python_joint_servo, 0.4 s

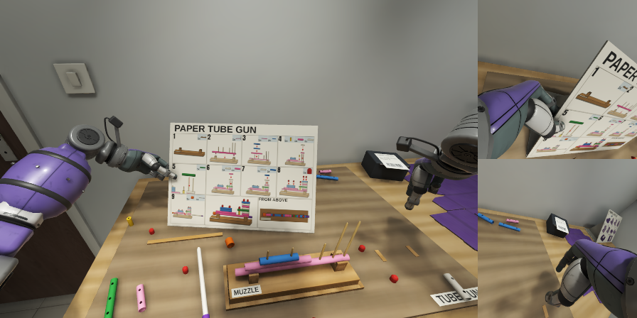R joints 138 62 -108 100 63 -74 73, 586 -354 151, -1 0 -100, 85 -53 -1, 27, tips 15 17 125, 15 75 125, 6 43 75, -10 40 66. L joints 80 45 -21 70 89 -81 46, 613 257 140, -15 -89 -44, -86 -10 50, 0, tips 15 -38 124, 24 -51 126, 6 -53 125, -10 -43 56. Torso joints 373. Base. Head 7 30. Camera 193 12 457, 86 11 -50, 13 -99 0
right.servo_j([2.412, 1.089, -1.877, 1.738, 1.095, -1.299, 1.283])
right.gripper.move(0.027)
right.move_thumb(0.015, 0.017, 0.125)
right.move_index(0.015, 0.075, 0.125)
right.move_middle(0.006, 0.043, 0.075)
right.move_ring(-0.010, 0.040, 0.066)
left.servo_j([1.392, 0.780, -0.375, 1.218, 1.562, -1.419, 0.812])
left.gripper.move(0.000)
left.move_thumb(0.015, -0.038, 0.124)
left.move_index(0.024, -0.051, 0.126)
left.move_middle(0.006, -0.053, 0.125)
left.move_ring(-0.010, -0.043, 0.056)
torso.move(0.373)
base.move(0.000, 0.000, 0.000)
head.move(0.130, 0.528)

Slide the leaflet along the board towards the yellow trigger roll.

right.servo_j([2.377, 0.973, -1.916, 1.554, 1.080, -1.333, 1.448])
right.gripper.move(0.025)
right.move_thumb(0.015, 0.019, 0.124)
right.move_index(0.015, 0.074, 0.125)
right.move_middle(0.006, 0.043, 0.074)
right.move_ring(-0.010, 0.041, 0.066)
left.servo_j([1.424, 0.816, -0.350, 1.097, 1.594, -1.478, 0.697])
left.move_thumb(0.016, -0.049, 0.120)
left.move_index(0.021, -0.042, 0.122)
left.move_middle(0.006, -0.051, 0.124)
torso.move(0.372)
